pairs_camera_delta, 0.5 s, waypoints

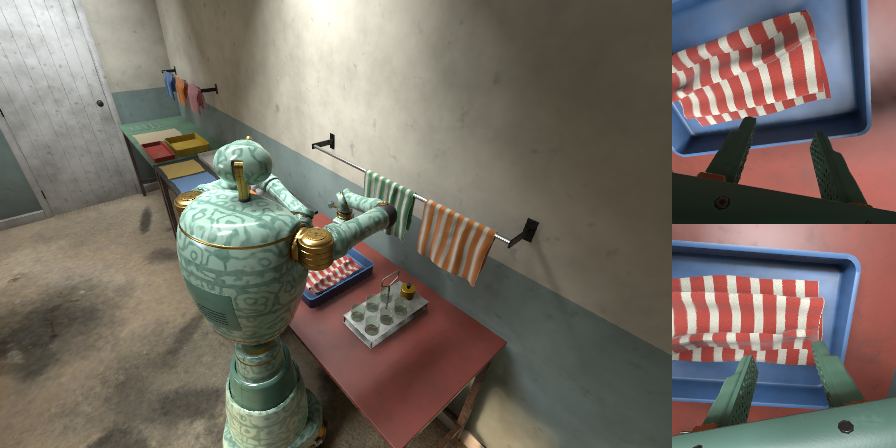R 25 60 1557, -8 79 60, 55 -47 69, 51. L -118 120 1464, 4 71 70, -98 17 -12, 51. Base. Camera 1084, 2 -84 -55

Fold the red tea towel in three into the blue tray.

R: position x=+1 y=+20 z=+34 rotation rx=+0.4 ry=-17.8 rz=-16.6 grip=-4 | L: position x=-13 y=+28 z=+20 rotation rx=-1.1 ry=+15.9 rz=+13.6 grip=-4 | base forward=+0 left=+0 turn_left=+0.0
